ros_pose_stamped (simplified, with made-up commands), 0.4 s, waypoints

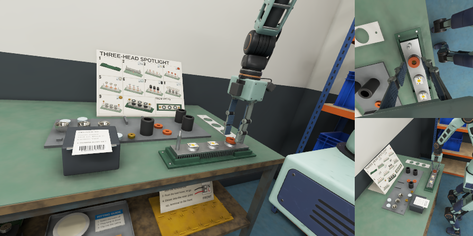R 380 -37 80, 0 0 -100, -100 -1 0, 46. Base. Camera -16 397 291, 83 -45 -33, -42 -90 15
pose: {position: {x: 0.3799, y: -0.0369, z: 0.0805}, orientation: {x: -0.712, y: 0.703, z: 0.000, w: 0.001}}
gripper: {position: 0.0464}
base: {forward: 0.0000, left: 0.0000, turn_left: 0.000}

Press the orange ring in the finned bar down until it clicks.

pose: {position: {x: 0.3798, y: -0.0372, z: 0.0822}, orientation: {x: -0.712, y: 0.702, z: 0.001, w: 0.000}}
gripper: {position: 0.0094}
base: {forward: -0.0001, left: -0.0001, turn_left: 0.000}
